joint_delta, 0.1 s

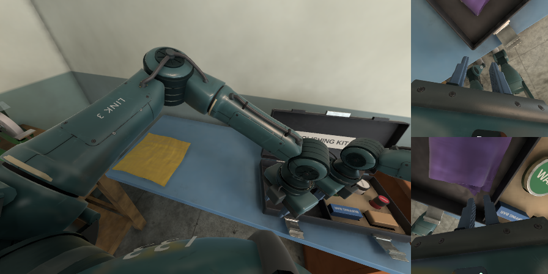R joints 93 49 -111 103 87 -71 7, 452 -233 68, 0 -1 -100, 74 -68 0, 17. L joints 103 -3 -110 98 97 -67 52, 352 -91 114, 6 -2 -100, -71 -70 -2, 40. Torso joints 436. Base. Head 20 41. Camera 108 29 532, 71 26 -66, 35 -94 0

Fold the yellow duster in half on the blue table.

R509511507511506486593500 L526497514572525497636500 T499 B500500500 E499500
